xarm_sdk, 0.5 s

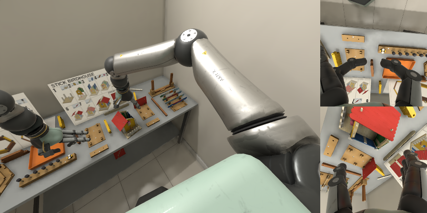R 659 -34 166, 26 0 -96, 58 80 16, 126, tips 0 -75 145, 23 74 147, 0 74 147, -23 74 147. L 492 292 163, 0 0 -100, -18 98 0, 28, tips 0 24 129, 23 -103 129, 0 -22 130, -23 -101 131. Base. Camera 128 -29 682, 62 -27 -74, -39 -92 0
right.set_servo_cartesian([658.8, -34.2, 165.9, 170.9, 12.3, 142.2])
right.set_gripper_position(850)
right.move_thumb(0.0, -75.3, 145.3)
right.move_index(23.0, 74.1, 147.0)
right.move_middle(0.0, 73.8, 146.9)
right.move_ring(-23.0, 74.1, 146.9)
left.set_servo_cartesian([492.2, 291.8, 163.5, -179.8, 0.1, -169.3])
left.set_gripper_position(186)
left.move_thumb(0.0, 23.6, 128.9)
left.move_index(23.0, -102.6, 129.1)
left.move_middle(0.0, -21.7, 130.3)
left.move_ring(-23.0, -101.2, 130.5)
base.move(0.0, 0.0, 0.0)

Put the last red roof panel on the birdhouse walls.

right.set_servo_cartesian([706.1, -113.2, 134.8, 174.3, 37.2, 177.2])
right.move_thumb(0.0, -75.5, 145.2)
right.move_index(23.0, 73.7, 147.2)
right.move_middle(0.0, 73.9, 146.8)
right.move_ring(-23.0, 73.2, 147.0)
left.set_servo_cartesian([492.4, 291.5, 163.3, -179.9, 0.1, -169.3])
left.set_gripper_position(187)
left.move_thumb(0.0, 24.1, 128.9)
left.move_index(23.0, -101.9, 129.7)
left.move_middle(0.0, -21.4, 130.2)
left.move_ring(-23.0, -103.6, 128.1)
